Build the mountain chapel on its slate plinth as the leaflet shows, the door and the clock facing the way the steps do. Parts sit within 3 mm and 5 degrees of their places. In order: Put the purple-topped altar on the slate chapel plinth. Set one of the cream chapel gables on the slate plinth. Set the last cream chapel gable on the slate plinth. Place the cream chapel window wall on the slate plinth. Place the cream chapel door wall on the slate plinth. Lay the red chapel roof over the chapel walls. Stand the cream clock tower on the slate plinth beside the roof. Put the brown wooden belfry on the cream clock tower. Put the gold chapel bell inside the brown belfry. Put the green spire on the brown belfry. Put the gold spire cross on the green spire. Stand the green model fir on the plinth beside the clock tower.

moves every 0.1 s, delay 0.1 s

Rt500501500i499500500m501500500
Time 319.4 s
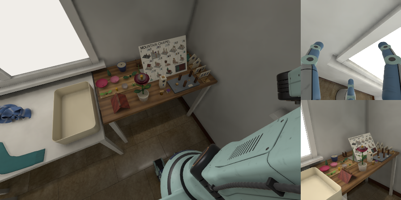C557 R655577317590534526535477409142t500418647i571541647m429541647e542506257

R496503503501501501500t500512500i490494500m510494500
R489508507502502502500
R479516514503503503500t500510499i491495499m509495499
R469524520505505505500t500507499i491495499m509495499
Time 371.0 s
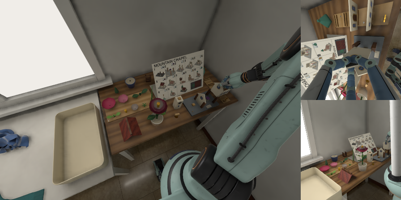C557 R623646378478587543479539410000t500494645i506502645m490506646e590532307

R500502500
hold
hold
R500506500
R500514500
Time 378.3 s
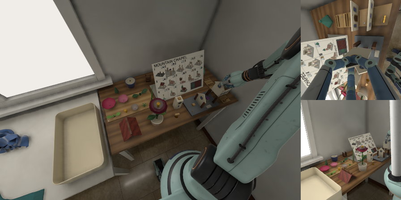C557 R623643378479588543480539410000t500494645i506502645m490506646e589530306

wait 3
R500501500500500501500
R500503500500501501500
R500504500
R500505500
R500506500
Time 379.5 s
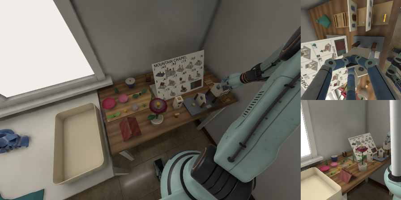C557 R623648378478587543478539411000t500494645i506502645m490506646e590533308

R500526500
R500527500
R500524500
R500517500
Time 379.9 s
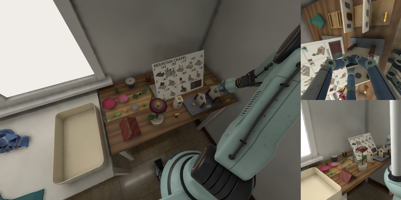C557 R623658378478587543478539410000t500494645i506502645m490506646e594538312

R500509500
R500503500
hold
hold
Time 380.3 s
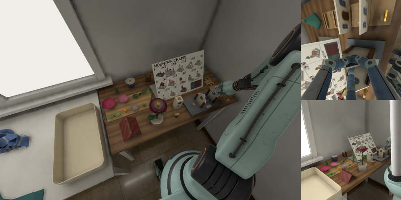C557 R623663378478587543479539411001t500493646i506502645m490507647e595541314

Rt500511494i486493491m516490490
Rt500501500i499500500m501500500
Rt500498500i502501500m498501500
Rt500496500i503502500m497502500
Rt500490500i509505500m492504499
Rt500483500i514510501m485508499
Ri513509501m490505500
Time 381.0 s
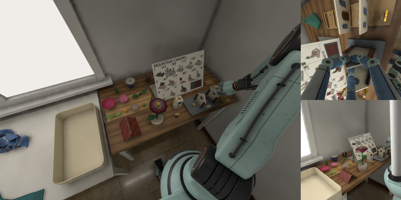C557 R623663378478587543479539411015t500486646i512505646m485510647e595541314

Rm495502500
hold
Ri501501500
R500498500
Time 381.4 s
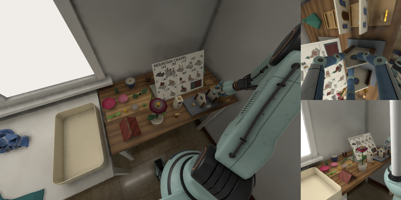C557 R623663378478587543479539411037t500474646i523513646m477513646e595541314

R501495499
R502487497
R504477496
R508472500502502497500t500502500i497498499m503498499
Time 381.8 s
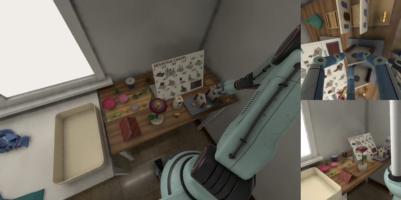C557 R623659378479587544479539411037t500474646i522513646m477513646e595539313

R514472510505505493500t500509497i488493495m512493495
R519478521507508489500t500503499i496498499m504498499
R524489531508512485500t500510496i487493494m513493494
R526501532506515482500t500500501i500500501m500500501
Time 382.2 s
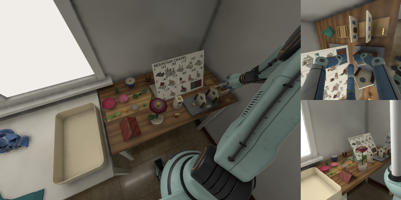C557 R631648384494585552476549416022t500479645i515509644m484509644e591533309

R525510525502518481500t500507498i492495497m508495497
R523515517498520482500t500494503i509505504m492505504
R520520508494520483500
R517521501492520484500
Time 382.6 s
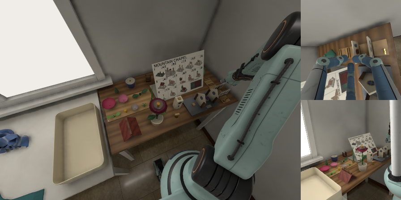C557 R642653393529582550469558424018t500481645i514508644m486508644e587537315

R515521495492520485500
R512518491492517487500
R509513491494512491500
R505508493496507495500
